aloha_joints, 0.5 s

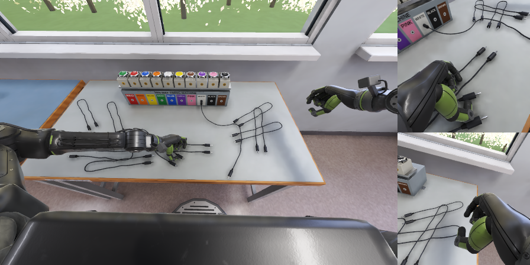R joints 98 92 -98 107 92 -42 30, 468 -409 191, 14 40 -90, 98 -17 8, 13, tips 18 27 106, 17 66 108, 6 44 74, -10 40 66, -22 39 59. L joints 72 56 -109 122 41 -28 68, 356 86 1, -23 -36 -91, -87 48 3, 28, tips 16 -16 110, 16 -76 109, 6 -43 74, -10 -40 67, -21 -39 60. Torso joints 451. Base. Head 1 56. Camera 93 0 559, 56 1 -83, 2 -100 0
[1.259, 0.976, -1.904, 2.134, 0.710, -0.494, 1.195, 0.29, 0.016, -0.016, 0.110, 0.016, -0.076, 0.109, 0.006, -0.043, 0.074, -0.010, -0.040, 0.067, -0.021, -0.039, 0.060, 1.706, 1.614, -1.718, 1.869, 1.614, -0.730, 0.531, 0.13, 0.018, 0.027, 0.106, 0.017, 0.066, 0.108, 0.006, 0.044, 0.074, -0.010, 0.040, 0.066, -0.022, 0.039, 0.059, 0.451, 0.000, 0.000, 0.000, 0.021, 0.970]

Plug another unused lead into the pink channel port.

[1.230, 0.972, -1.895, 2.128, 0.678, -0.492, 1.207, 0.08, 0.018, -0.030, 0.106, 0.018, -0.061, 0.108, 0.006, -0.043, 0.075, -0.010, -0.040, 0.066, -0.021, -0.039, 0.059, 1.707, 1.615, -1.718, 1.870, 1.613, -0.731, 0.532, 0.13, 0.018, 0.027, 0.106, 0.017, 0.067, 0.107, 0.006, 0.044, 0.075, -0.010, 0.040, 0.066, -0.021, 0.039, 0.058, 0.451, 0.000, 0.000, 0.000, 0.021, 0.969]
